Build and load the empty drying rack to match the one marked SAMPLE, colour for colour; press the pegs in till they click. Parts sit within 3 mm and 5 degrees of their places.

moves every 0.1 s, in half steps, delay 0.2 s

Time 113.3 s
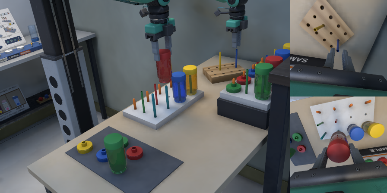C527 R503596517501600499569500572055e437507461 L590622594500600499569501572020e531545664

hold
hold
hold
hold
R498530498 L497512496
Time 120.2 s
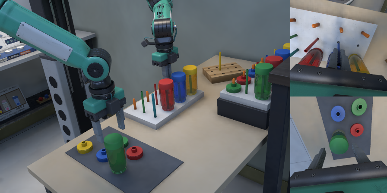C527 R459623438500600500569500572070e387510443 L505633539500600500569500572007e508570632

R498522502 L499520504
L501516504
L498512502
L498506502
R500498502
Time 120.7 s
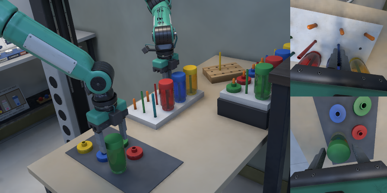C527 R459631438500600500569500572070e389514444 L505638539500600499569500572007e506571632

hold
hold
R498498502500500500460 L501498504500500500513
R498498502500500500460
R499496504500500500460
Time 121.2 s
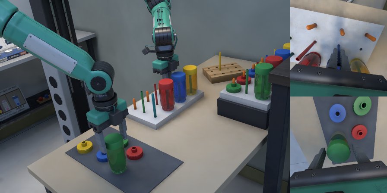C527 R459631438500600500569500572058e389514444 L505639539500600499569500572009e506571632

R501496504500500500490
R500492502500500500490 L498494502
R502472508500500500490e501482496 L498472502e511492496
R505446517 L500446502e520488498
R518432539 L500422502
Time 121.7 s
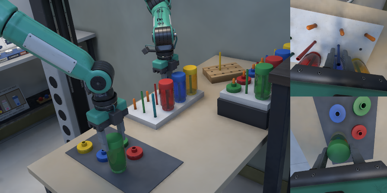C527 R459628439501600500569499572055e388512443 L505636539500600499569500572020e507570632

R526432562 L503412507
R536438579 L530428527
R539446586 L559456550
R542454590 L575478561
R542458590e548488505 L578490564
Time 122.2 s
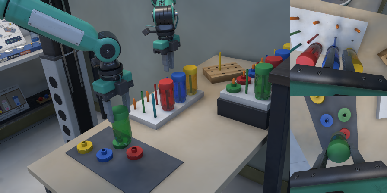C527 R467611455501600500569500572055e390505442 L512618544500600499569500572020e514566638

R542460590 L578496564
R540460590 L577498562
R540462590 L575498563
R540464590 L575498563e525466546
R540466592 L578498564e525464544
